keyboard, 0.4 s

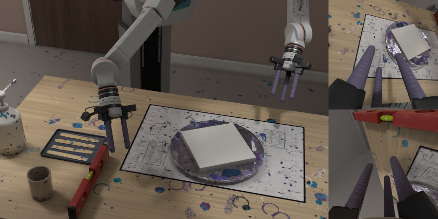R -130 933 1115, 18 69 -70, -52 67 53, 49. L 433 905 1377, -28 64 -71, -92 -38 2, 58. Camera 1063, 1 58 82, 100 -2 0

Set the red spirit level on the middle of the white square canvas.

R> a63 f11 s28 k2 e15 j4 L> d1 w1
